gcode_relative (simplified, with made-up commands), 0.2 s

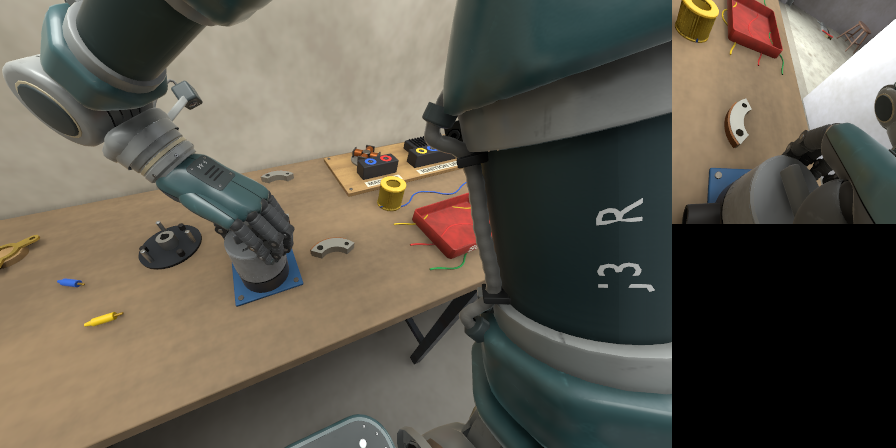R 388 8 89, -1 0 -100, -49 -87 0, 72, tips 16 5 124, 21 91 125, 3 92 125, -13 87 122, -27 88 109. Base. Head -20 45. Camera 129 -28 352, 66 -24 -71, -34 -94 0

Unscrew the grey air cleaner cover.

G91 G1 X0.8 Y1.3 Z-0.1 A0.0 B0.0 C17.7 S57.0
M100 (index) 0.3 -1.4 -0.9
M100 (middle) -0.2 -1.0 0.0
M100 (ring) -0.1 -5.0 0.0
M100 (little) -0.2 -1.0 0.0
